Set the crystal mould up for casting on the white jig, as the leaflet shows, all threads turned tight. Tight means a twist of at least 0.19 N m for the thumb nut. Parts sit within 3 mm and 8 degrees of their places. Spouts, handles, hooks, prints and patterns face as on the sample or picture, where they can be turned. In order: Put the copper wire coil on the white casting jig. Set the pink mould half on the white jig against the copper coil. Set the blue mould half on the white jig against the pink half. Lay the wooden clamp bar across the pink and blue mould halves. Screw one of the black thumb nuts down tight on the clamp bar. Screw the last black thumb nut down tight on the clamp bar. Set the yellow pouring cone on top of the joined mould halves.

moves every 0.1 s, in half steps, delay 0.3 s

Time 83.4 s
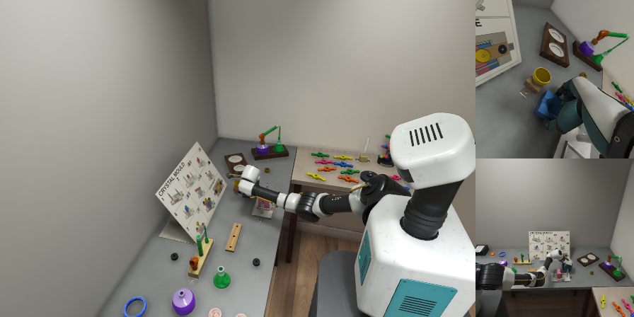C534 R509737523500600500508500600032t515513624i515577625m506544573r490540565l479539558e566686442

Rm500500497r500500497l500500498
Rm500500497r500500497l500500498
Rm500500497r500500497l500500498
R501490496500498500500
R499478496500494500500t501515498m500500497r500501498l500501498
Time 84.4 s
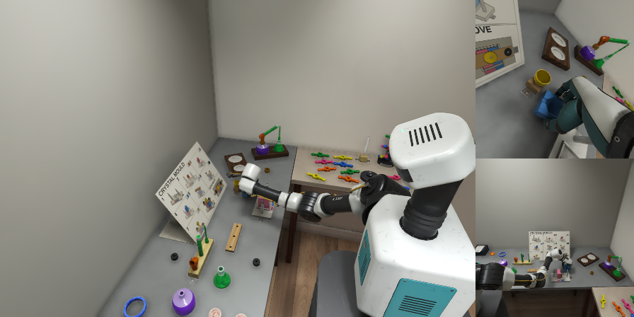C534 R508733521501600500494500600031t515514624i516577625m506544564r491541557l478541552e571688443

R492480469500440500500r500501499
R492482469500440500500
R490480470501440502500
R492480469499442502500
R492480469498442501500
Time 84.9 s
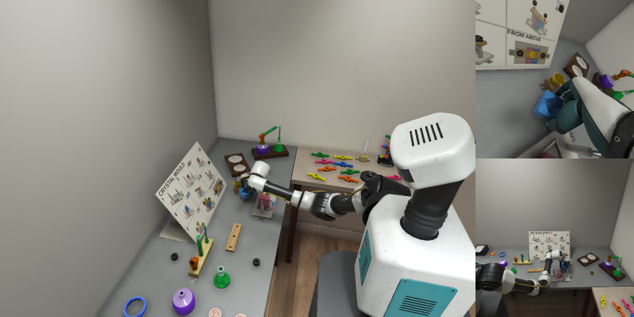C534 R506729514500600501445500584031t515514624i516577625m506545563r490542556l478542551e585690446

R492480469500442500500
R490480470500440500500
R490482470500440500500
R490482472498442501500
R492484469498442501500
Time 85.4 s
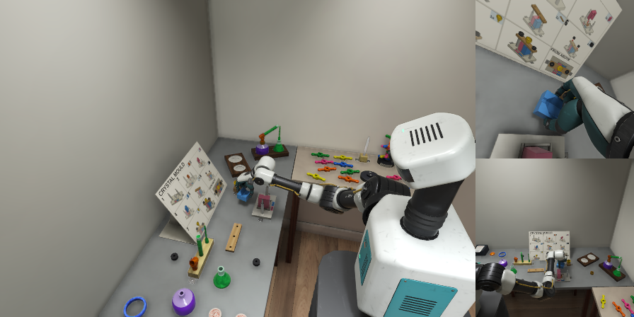C534 R503725507500600500411500545031t515514624i516577625m506545563r490542556l478542551e592685452

R492486469500442500500
R490490470501440502500
R490492470500440500500
R492496469500440500500
R492500469500440500500
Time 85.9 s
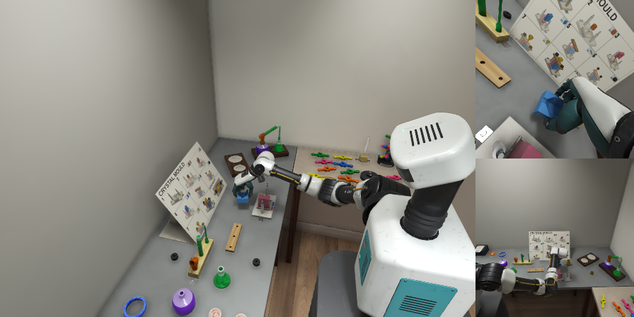C534 R501723500500600500400500499031t515514624i516577625m506545563r490542556l478542551e590681455

R492512471500442500500
R490526470500444500500
R493540475500454500500
R495546483500470500500
R502544491500486500500
